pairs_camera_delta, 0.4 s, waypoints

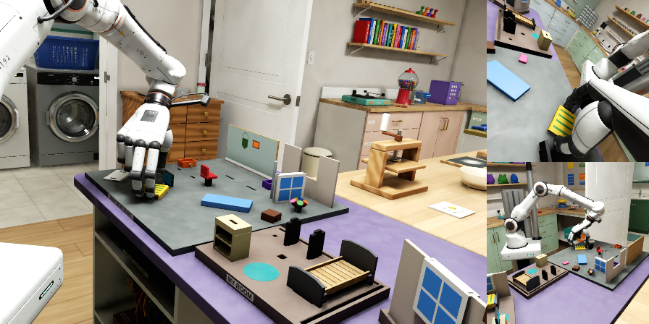R -221 56 1010, -10 96 26, -12 25 -96, 68, tips 21 20 176, 34 109 178, 9 109 178, -14 57 89, -30 56 81. Base. Camera 378, 10 -96 -26

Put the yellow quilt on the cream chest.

position x=+2 y=-24 z=-6 grip=-15 thumb thumb_x=+0 thumb_y=+10 thumb_z=-1 index index_x=+0 index_y=-5 index_z=+0 middle middle_x=+0 middle_y=-4 middle_z=-1 ring ring_x=-1 ring_y=+1 ring_z=-7 little little_x=+0 little_y=+2 little_z=-5 | base forward=+0 left=+0 turn_left=+0.0
